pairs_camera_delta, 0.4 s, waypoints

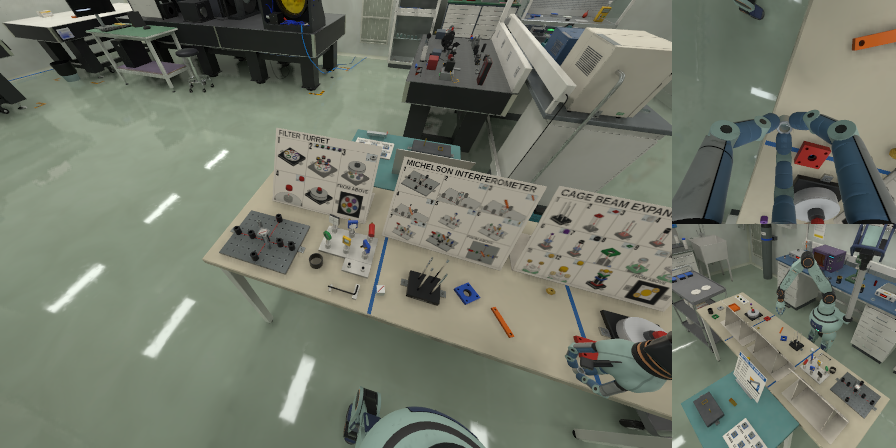R 585 348 531, 1 63 78, 50 -67 54, 13, tips 0 -14 146, 14 7 146, -12 7 146. Base. Camera 699, 0 -63 -78

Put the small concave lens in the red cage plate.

position x=-1 y=+0 z=+0 rotation rx=-0.2 ry=-0.1 rz=-0.2 grip=-13 thumb thumb_x=+0 thumb_y=+7 thumb_z=-3 index index_x=-10 index_y=-6 index_z=-5 middle middle_x=+10 middle_y=-5 middle_z=-5 | base forward=+0 left=-14 turn_left=+0.0
